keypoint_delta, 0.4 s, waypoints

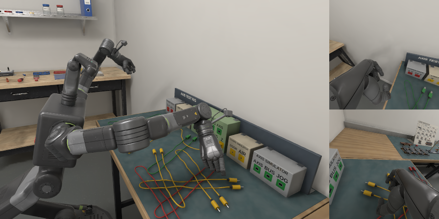R 221 472 640, 37 93 -2, -6 0 -100, 29, tips 16 16 109, 16 76 108, 6 44 74, -10 40 66, -21 39 60. L -192 259 1301, 46 88 -14, -29 0 -96, 13, tips 17 -27 106, 17 -67 108, 6 -44 74, -10 -40 66, -21 -39 59. Base. Camera 531, 1 35 94, 100 -2 0

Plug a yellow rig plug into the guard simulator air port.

R500521501499499487501499511t501507497i501492500m500500500r500500500l500500500 L500500500500500504498500496t500500499i500500500m500500500r500500500l500500500 B500500500
